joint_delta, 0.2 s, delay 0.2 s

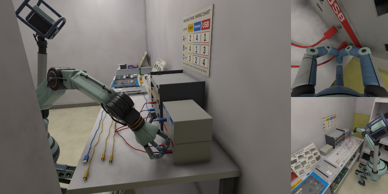R joints 41 41 56 41 49 7, 642 -413 40, 59 -1 -81, 32 -92 24, 1, tips 0 -11 133, 6 2 130, -8 4 133. Torso joints 48. Base. Camera 536 -974 448, 8 95 -31, 99 -10 -6

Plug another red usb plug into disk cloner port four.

R511467556523489466502t500497499i505504501m498501498 B500500500
